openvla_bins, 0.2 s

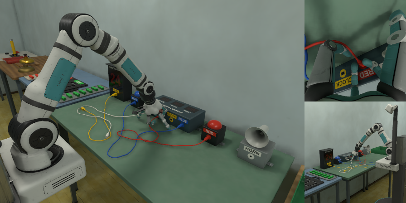R 27 100 1140, 25 68 69, 55 -68 48, 31, tips 0 -24 133, 106 -34 134, 18 19 131, -13 14 132, -106 -34 135. Base. Camera 582, 2 -91 -41

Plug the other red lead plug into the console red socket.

128 128 128 128 128 128 93 128 122 126 128 128 128 126 130 128 125 133 127 126 127 126 128 128 128
